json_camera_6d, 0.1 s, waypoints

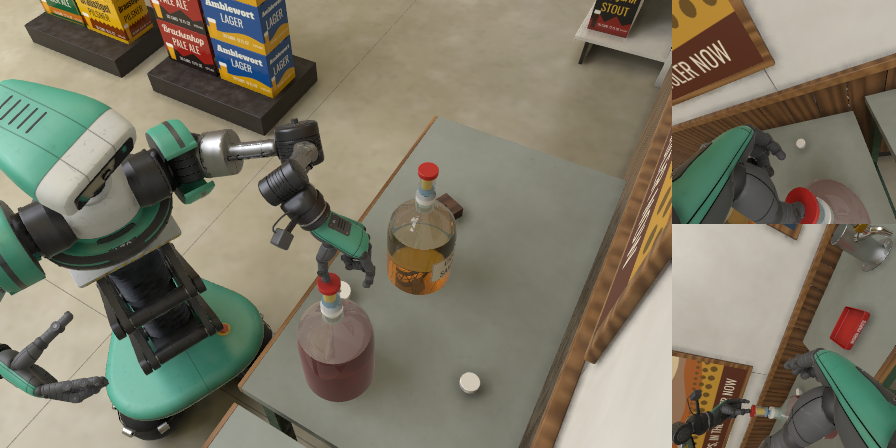R -414 204 924, 86 -50 11, 51 82 -25, 96, tips 15 -12 123, 21 106 124, 4 106 125, -13 107 122, -28 104 102. L 19 98 1013, 1 74 68, -99 -10 12, 38, tips 14 -10 125, 15 -82 126, 6 -44 74, -10 -40 66, -22 -39 59. Base. Camera 1252, -5 -61 -79
{"right": {"position": [-0.414, 0.204, 0.924], "rotation": [-0.035, -0.268, -0.963, 0.509, 0.824, -0.248], "gripper": 0.096, "thumb": [0.015, -0.012, 0.123], "index": [0.021, 0.106, 0.124], "middle": [0.004, 0.106, 0.125], "ring": [-0.013, 0.107, 0.122], "little": [-0.028, 0.104, 0.102]}, "left": {"position": [0.019, 0.098, 1.013], "rotation": [-0.160, 0.669, -0.726, -0.987, -0.102, 0.123], "gripper": 0.038, "thumb": [0.014, -0.010, 0.125], "index": [0.015, -0.082, 0.126], "middle": [0.006, -0.044, 0.074], "ring": [-0.010, -0.040, 0.066], "little": [-0.022, -0.039, 0.059]}, "base": [0.000, 0.000, 0.000]}

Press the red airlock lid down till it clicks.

{"right": {"position": [-0.415, 0.203, 0.923], "rotation": [-0.034, -0.266, -0.963, 0.508, 0.826, -0.246], "gripper": 0.096, "thumb": [0.015, -0.012, 0.123], "index": [0.021, 0.106, 0.124], "middle": [0.004, 0.106, 0.125], "ring": [-0.013, 0.107, 0.122], "little": [-0.028, 0.104, 0.102]}, "left": {"position": [0.004, 0.092, 1.012], "rotation": [-0.161, 0.574, -0.803, -0.987, -0.085, 0.138], "gripper": 0.037, "thumb": [0.015, -0.011, 0.125], "index": [0.015, -0.082, 0.126], "middle": [0.006, -0.044, 0.075], "ring": [-0.010, -0.040, 0.066], "little": [-0.022, -0.039, 0.060]}, "base": [0.000, 0.001, 0.001]}
